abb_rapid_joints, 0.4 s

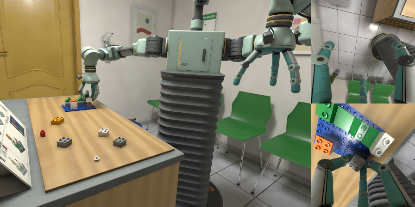R joints 102 121 -109 126 -133 105 15, 159 -543 63, -1 1 -100, -74 67 1, 20, tips 0 -37 146, 4 6 146, -8 5 144. L joints 104 44 -88 102 -121 123 -73, 481 226 249, 0 0 -100, 0 -100 0, 142, tips 0 82 147, 71 -41 147, -71 -41 147. Torso joints 343. Base. Camera 1067 27 298, -95 -21 -23, -22 97 6
T_ROB_R: MoveAbsJ [102.0,121.3,-109.2,126.0,-132.9,105.1,14.9], vmax, fine, tool0;
T_ROB_R: g_MoveTo 19.9;
T_ROB_R: Set_thumb [0.0,-37.4,146.4];
T_ROB_R: Set_index [3.9,5.9,145.7];
T_ROB_R: Set_middle [-8.0,4.9,144.3];
T_ROB_L: MoveAbsJ [103.7,43.9,-87.7,102.4,-120.5,123.3,-73.1], vmax, fine, tool0;
T_ROB_L: g_MoveTo 142.1;
T_ROB_L: Set_thumb [0.0,82.0,146.6];
T_ROB_L: Set_index [71.1,-41.0,146.5];
T_ROB_L: Set_middle [-71.1,-41.0,146.5];
Set_torso [342.9];
Set_base [0.0,0.0,0.0];

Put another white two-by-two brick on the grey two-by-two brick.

T_ROB_R: MoveAbsJ [102.2,121.2,-109.9,125.7,-133.0,104.6,15.5], vmax, fine, tool0;
T_ROB_R: g_MoveTo 5.4;
T_ROB_R: Set_thumb [0.0,-25.0,142.9];
T_ROB_R: Set_index [-6.1,-3.4,137.9];
T_ROB_R: Set_middle [1.4,-1.0,138.7];
Set_base [0.1,0.2,0.0];
